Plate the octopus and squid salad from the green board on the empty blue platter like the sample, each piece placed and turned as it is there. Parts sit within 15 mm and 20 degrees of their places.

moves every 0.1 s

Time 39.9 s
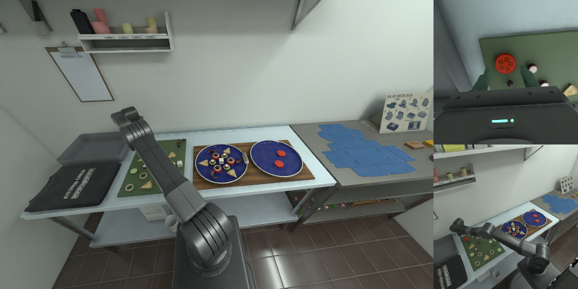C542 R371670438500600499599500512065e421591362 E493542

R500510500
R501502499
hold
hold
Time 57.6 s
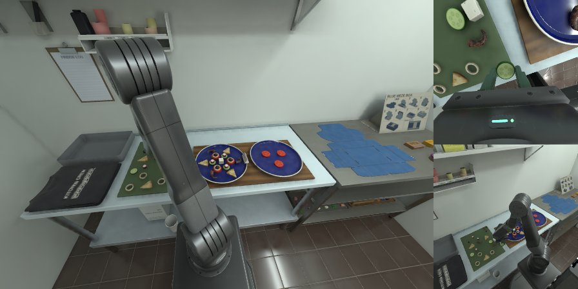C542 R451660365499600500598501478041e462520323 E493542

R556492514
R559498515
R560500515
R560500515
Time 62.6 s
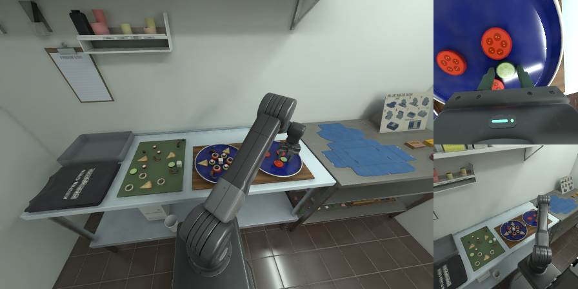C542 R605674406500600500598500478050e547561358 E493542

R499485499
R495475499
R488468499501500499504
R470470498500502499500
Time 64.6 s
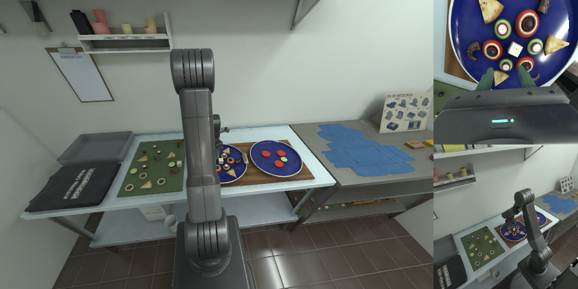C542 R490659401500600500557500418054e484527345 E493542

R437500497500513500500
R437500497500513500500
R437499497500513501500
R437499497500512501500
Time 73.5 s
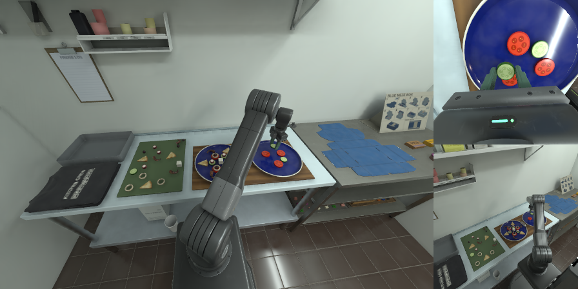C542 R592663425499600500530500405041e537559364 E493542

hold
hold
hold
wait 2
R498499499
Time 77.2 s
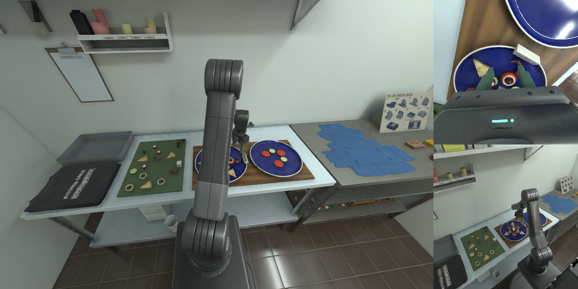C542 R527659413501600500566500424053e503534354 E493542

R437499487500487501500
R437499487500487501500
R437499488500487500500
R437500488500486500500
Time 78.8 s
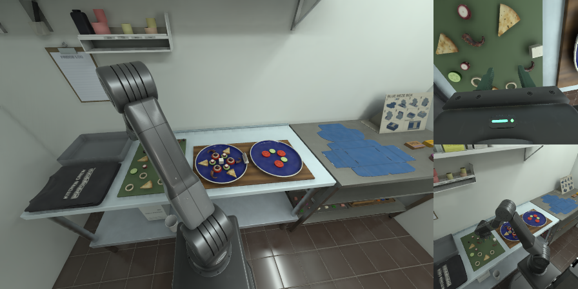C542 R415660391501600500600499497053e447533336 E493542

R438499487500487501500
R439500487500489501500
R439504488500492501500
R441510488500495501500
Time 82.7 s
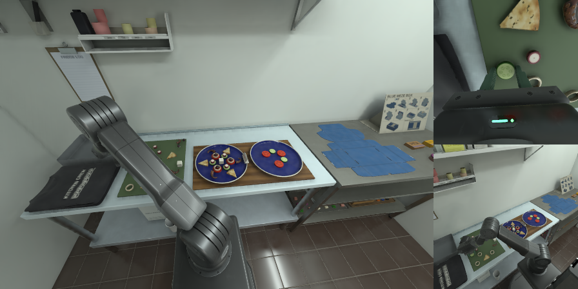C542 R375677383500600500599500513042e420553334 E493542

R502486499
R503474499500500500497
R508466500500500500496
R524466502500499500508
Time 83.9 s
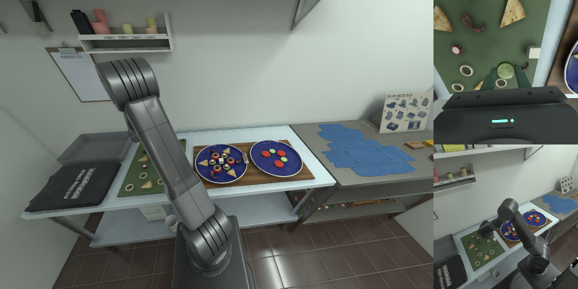C542 R426659388500600500598500520041e451530334 E493542

R563499505500498500500
R563499505500497500500
R564499505500497499500
R563499506500498499500
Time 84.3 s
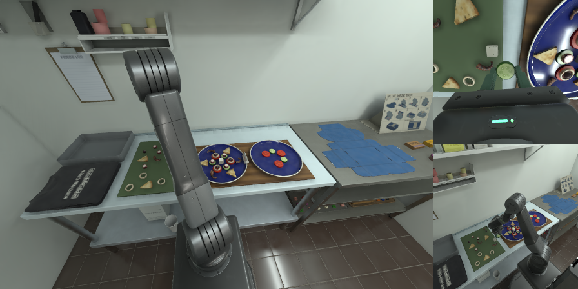C542 R454659391500600500597500523041e465526337 E493542

R563499506501498499500
R563500506501498499500
R563499505500497499500
R563499506
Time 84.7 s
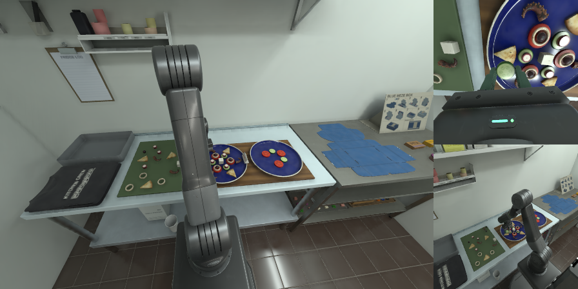C542 R482659394500600500596500527041e478525340 E493542

R563499506500498500500
R563499506500497500500
R563499506500497499500
R563499506500498499500
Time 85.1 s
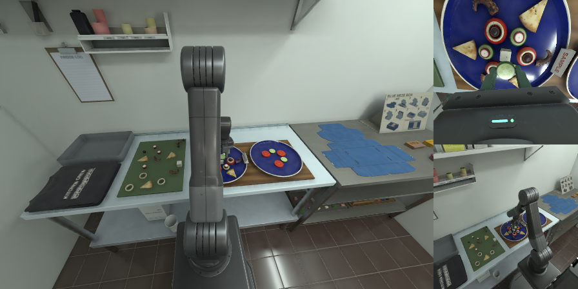C542 R509659396499600500595501531041e493526344 E493542

R563500506500498499500
R563499507501497499500
R563499507501497499500
R563500506500498499500
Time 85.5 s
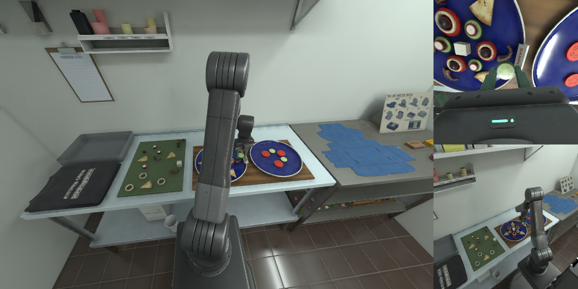C542 R537659399500600500594500535041e507530347 E493542

R563502506500498499500
R562503506500498499500
R560505505500498499500
R554505504
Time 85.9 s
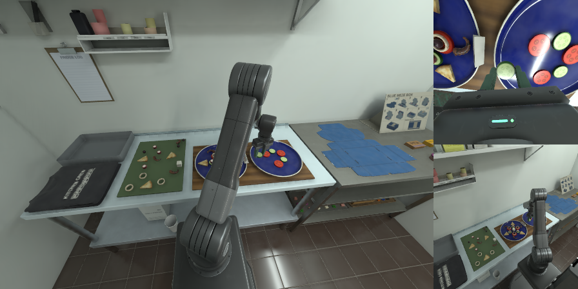C542 R565661402500600500593500537041e523537351 E493542

R547505504
R534503503500499500500
R522502501
R511500500501500499500
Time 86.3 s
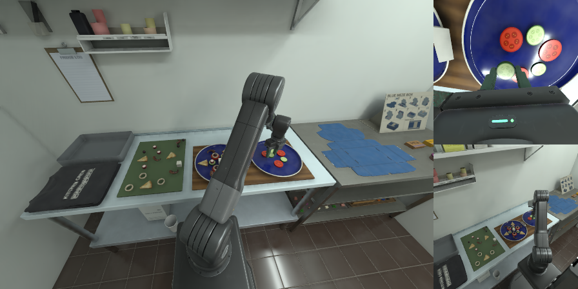C542 R581663404500600500592501539041e532544353 E493542

hold
hold
hold
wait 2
R498500499
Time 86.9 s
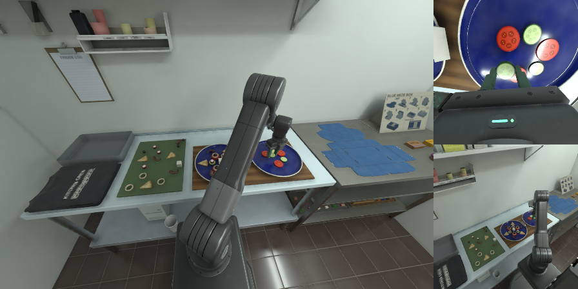C542 R582663404500600500592500538041e532544353 E493542

R497500499
hold
hold
hold
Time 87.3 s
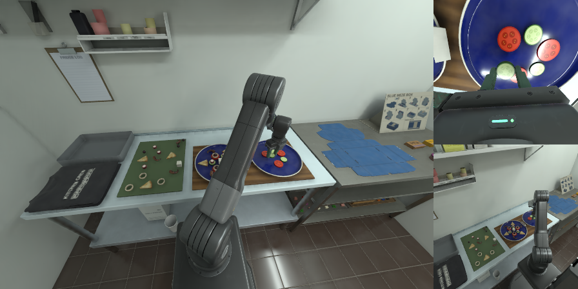C542 R582663404500600500592500538041e532544353 E493542

R499511500
R499522500
R499523499
R499518499500500500500
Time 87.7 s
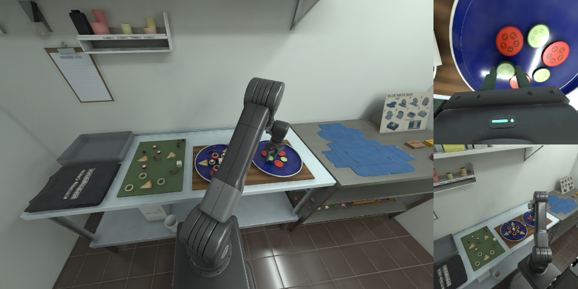C542 R582671404500600500592500538041e534548356 E493542

R499512498
R499507499500500500510
R499502499500500500509
hold
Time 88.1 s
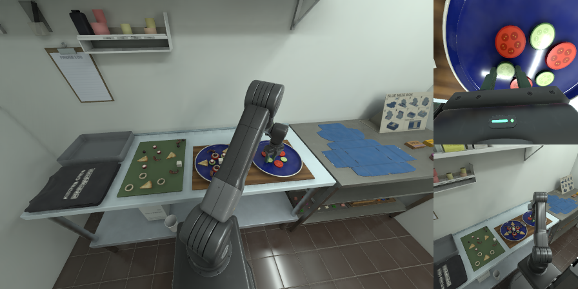C542 R582675404500600500592500538041e535550358 E493542

hold
hold
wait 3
R500493499
R499486499
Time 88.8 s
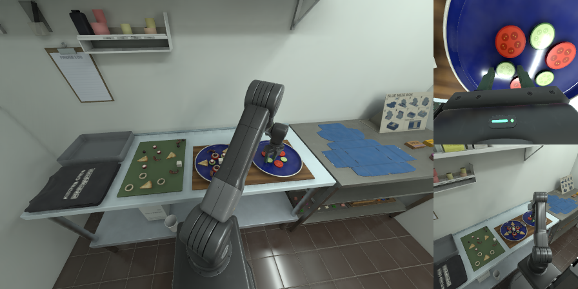C542 R582674404500600500592500538050e535550358 E493542

R496476499
R491470497
R475471493
R459477490500501500500
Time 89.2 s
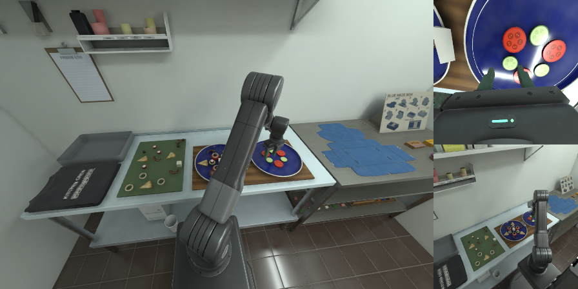C542 R576662403500600500592500538050e529541352 E493542

R448486487500502500500
R443494486500503500500
R441499485500503500500
R441500485500503500500
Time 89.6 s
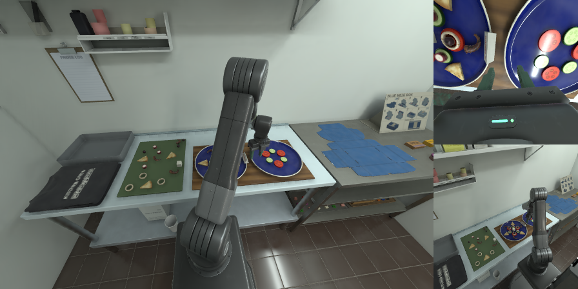C542 R552659397501600500594499535050e515532347 E493542

R441499485500504501500
R441499485500504501500
R441499486500503500500
R441499486500503500500
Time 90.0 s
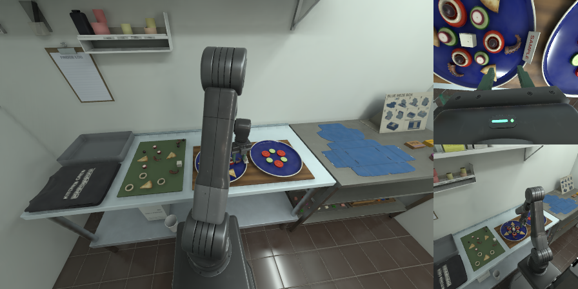C542 R526659391501600500596499529050e501526342 E493542

R441499485500503501500
R441499485500503501500
R441500485500503501500
R441500486500503501500
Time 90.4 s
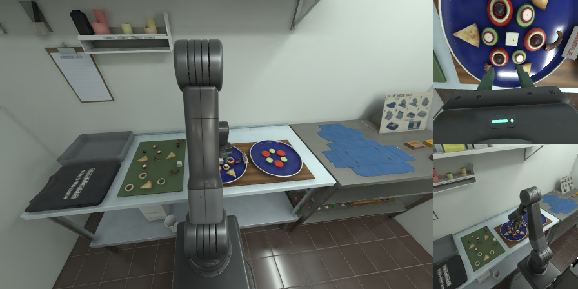C542 R500659385501600500597499525050e487522336 E493542

R441500486500503500500
R441499486500503500500
R441499486500503501500
R441500486500503501500
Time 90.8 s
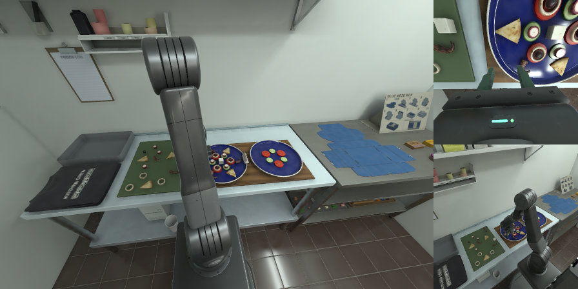C542 R474659378501600500598499520050e474521331 E493542

R441500486500503501500
R441500486500503501500
R441500487500503501500
R441501487500503501500
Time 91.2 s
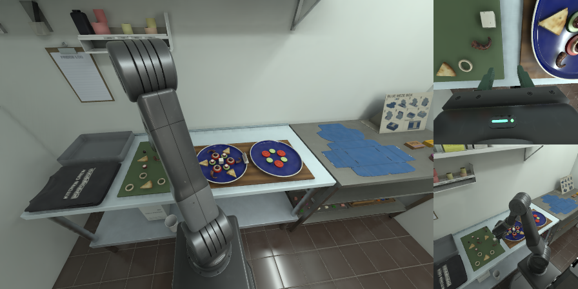C542 R448659372501600501599499515050e462521326 E493542

R442506487
R444512488499501501500
R455520490
R468526493
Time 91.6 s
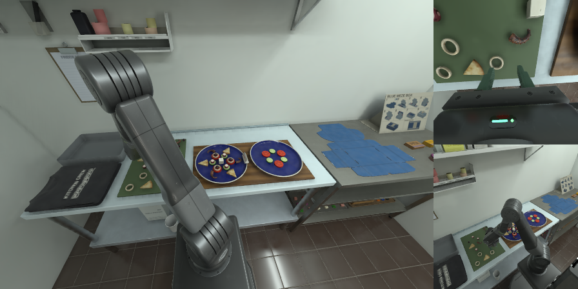C542 R425664367501600500599499513050e448527325 E493542

R483525497
R494519499
R500510500
hold
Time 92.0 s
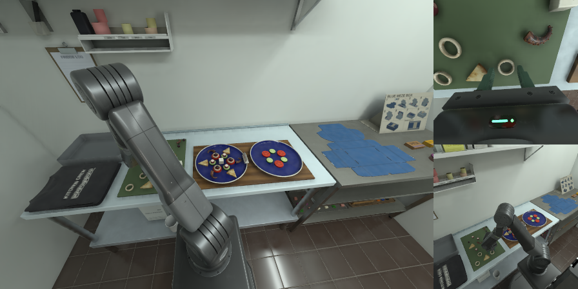C542 R420673366501600500599500513050e441532328 E493542

hold
hold
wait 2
R502499499
hold
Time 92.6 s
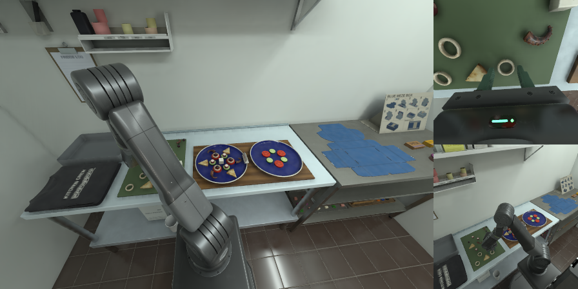C542 R421673366500600500599500513050e441532328 E493542

hold
hold
R502505500
R502509500
R501509500
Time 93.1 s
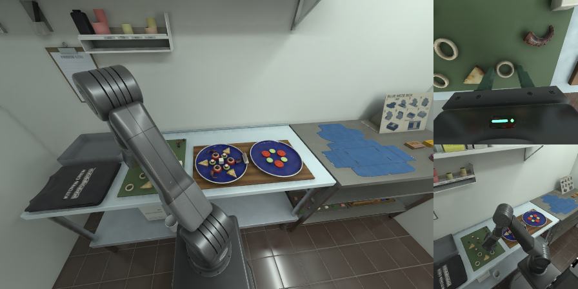C542 R421676366500600500599500513050e440534329 E493542

R500506499
hold
R501500500
R502500500501500500497
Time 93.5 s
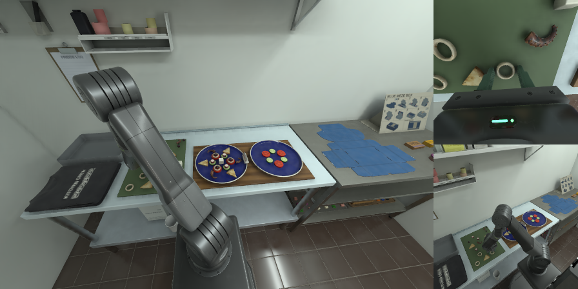C542 R421677366500600500599500513050e438535330 E493542

hold
R501499499500500500500
hold
R501499500500500500497
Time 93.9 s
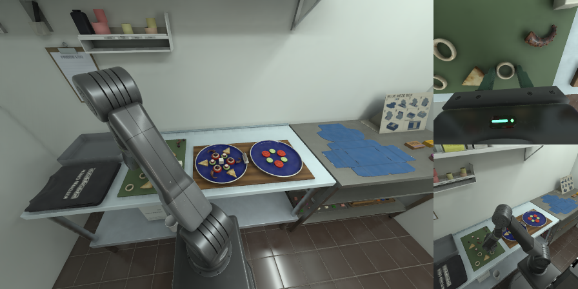C542 R421677366500600500599500513045e438535330 E493542

hold
R501500500500500500497
hold
R501499499500500500497
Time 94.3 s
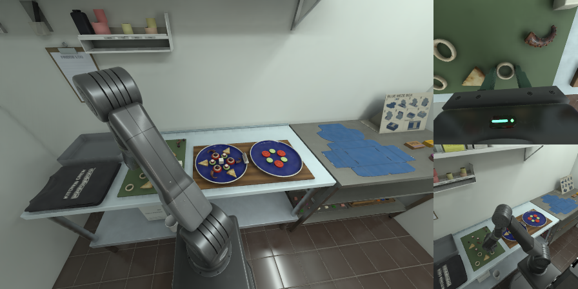C542 R421677366500600500599500513040e438535330 E493542

hold
R501500499500500501497
hold
R501500500500500500500
R501499500500500500497
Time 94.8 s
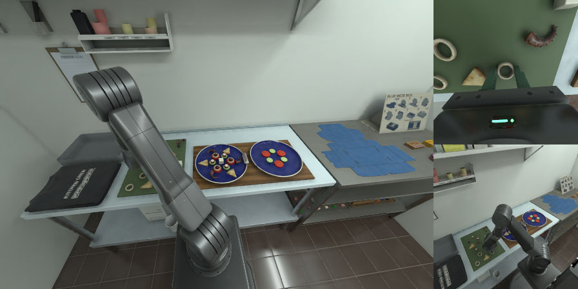C542 R421677366500600500599500513038e438535330 E493542

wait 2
R501500499
R501500499500500500497
hold
R501498499
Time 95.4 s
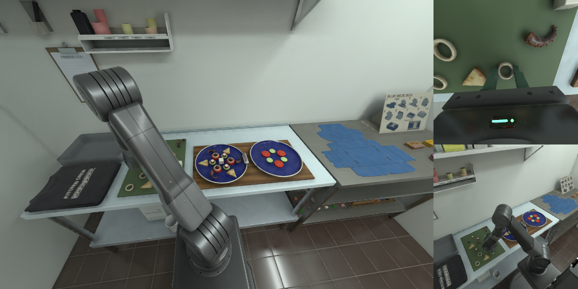C542 R421677366500600500599500513035e438535330 E493542

R501493499
R502487500
R504476500
R508467501500500500497
